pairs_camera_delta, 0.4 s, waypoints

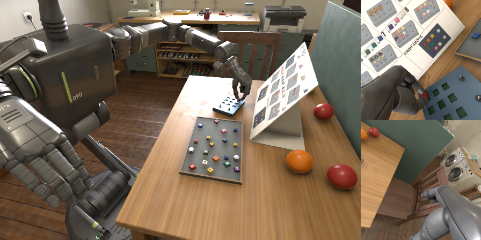R -198 87 349, 4 80 60, 87 27 -42, 96, tips 15 -12 123, 21 106 124, 4 106 125, -13 107 122, -28 104 102. L 279 -107 990, 4 80 59, -81 -32 49, 1, tips 15 -36 125, 16 -60 126, 6 -44 72, -10 -40 64, -21 -39 58. Camera 560, -4 -80 -60

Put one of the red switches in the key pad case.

R: position x=+0 y=+0 z=+0 rotation rx=+0.1 ry=+0.0 rz=+0.0 | L: position x=-1 y=+1 z=+4 rotation rx=-0.1 ry=-2.6 rz=-1.8 grip=-1 thumb thumb_x=+0 thumb_y=-2 thumb_z=+0 index index_x=+0 index_y=+2 index_z=+0 middle middle_x=+0 middle_y=+0 middle_z=+0 ring ring_x=+0 ring_y=+0 ring_z=+0 little little_x=+0 little_y=+0 little_z=+0
